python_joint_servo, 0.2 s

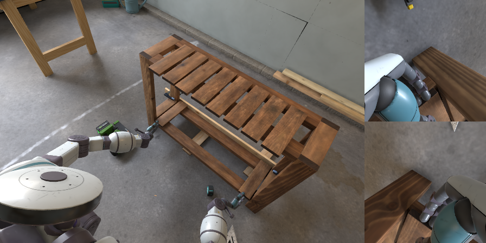R joints 82 38 -64 66 -14 -41 -102, 977 -422 181, 98 -20 4, 0 -23 -97, 30, tips 21 33 153, 30 83 155, 6 84 155. L joints 82 36 -63 63 -16 -42 -104, 989 428 183, 98 20 6, 0 -29 96, 30, tips 21 -33 153, 29 -84 155, 6 -83 155. Torso joints 11. Base. Camera 337 -342 1585, 47 36 -80, 67 -74 6
right.servo_j([1.430, 0.659, -1.113, 1.157, -0.242, -0.719, -1.781])
right.gripper.move(0.030)
right.move_thumb(0.021, 0.033, 0.153)
right.move_index(0.030, 0.083, 0.155)
right.move_middle(0.006, 0.084, 0.155)
left.servo_j([1.437, 0.625, -1.092, 1.100, -0.287, -0.732, -1.816])
left.gripper.move(0.030)
left.move_thumb(0.021, -0.033, 0.153)
left.move_index(0.029, -0.084, 0.155)
left.move_middle(0.006, -0.083, 0.155)
torso.move(0.011)
base.move(0.000, 0.000, 0.000)

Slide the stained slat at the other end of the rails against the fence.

right.servo_j([1.438, 0.650, -1.114, 1.140, -0.240, -0.712, -1.784])
right.move_thumb(0.021, 0.032, 0.153)
right.move_middle(0.006, 0.083, 0.154)
left.servo_j([1.440, 0.618, -1.091, 1.087, -0.296, -0.728, -1.810])
left.gripper.move(0.034)
left.move_middle(0.006, -0.090, 0.157)
